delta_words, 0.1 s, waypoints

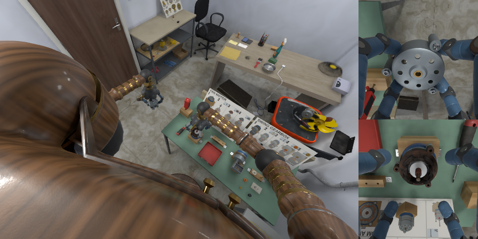R 146 947 440, 0 100 -1, -8 1 100, 116, tips 0 -68 179, 67 0 179, 0 68 179, -67 0 179. L -212 891 651, 0 100 0, -100 0 -7, 75, tips 0 49 177, 48 -1 178, 0 -46 178, -46 5 176. Base. Camera 1137, 0 88 48, 100 0 0

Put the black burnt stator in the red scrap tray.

R down 42 tipaway 0 open 1t500500500i500500500m500500500r500500500 L up 1 away 1 close 15t500487496i470501488m500527489r519490493 B500500500
